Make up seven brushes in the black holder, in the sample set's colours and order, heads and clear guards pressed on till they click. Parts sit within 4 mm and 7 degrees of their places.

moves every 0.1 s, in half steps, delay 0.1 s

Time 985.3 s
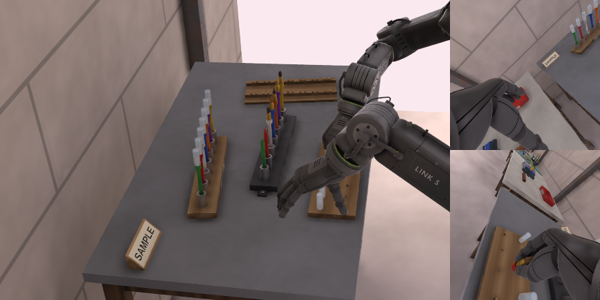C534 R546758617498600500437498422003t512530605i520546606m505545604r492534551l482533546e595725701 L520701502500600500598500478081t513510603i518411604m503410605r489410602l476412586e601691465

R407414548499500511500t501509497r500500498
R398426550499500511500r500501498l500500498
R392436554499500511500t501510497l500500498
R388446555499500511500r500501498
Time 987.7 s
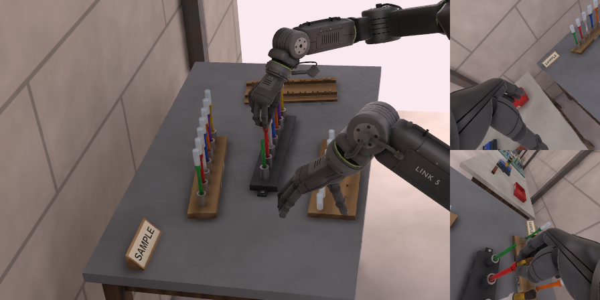C534 R503743638486599496438488423002t511531604i520546606m505545604r492535547l482535543e583713700 L520701502500600500598500478081t513510603i518411604m503410605r489410602l476412586e602691465

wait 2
R501518504t503515495i498491497m500496499
R503526505t504520492i498489496m499493498r500501500
R502532506i497488495m499493497
R502534506t504520492
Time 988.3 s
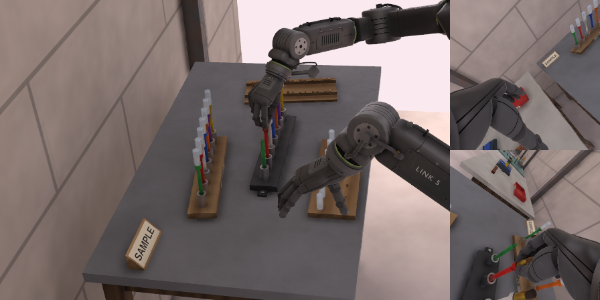C534 R503743638486599496438488423001t511531604i520545606m505546604r492535547l482535543e583714700 L520701502500600500598500478081t513510603i518411604m503410605r489410602l476412586e602691465

Rm500491496
hold
R501516504
R502508501
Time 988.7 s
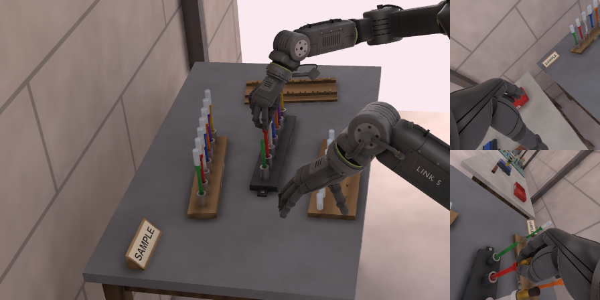C534 R503744639485599495438487423001t511532604i520545606m504546604r492536547l482535543e583714700 L520701502500600500598500478081t513510603i518411604m503410605r489410602l476412586e602691465

R501506502
R501506502
hold
R502506501
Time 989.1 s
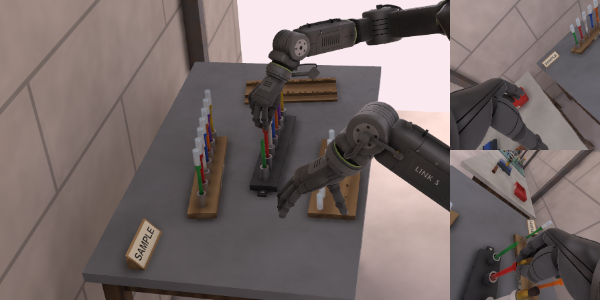C534 R503744639486599496438488423001t511532604i520545606m505545604r492536547l482535543e583714700 L520702502500600500598500478081t513510603i518411604m503410605r489410602l476412586e602691465

hold
hold
R502504501
Rt502515494i498491496m500494497
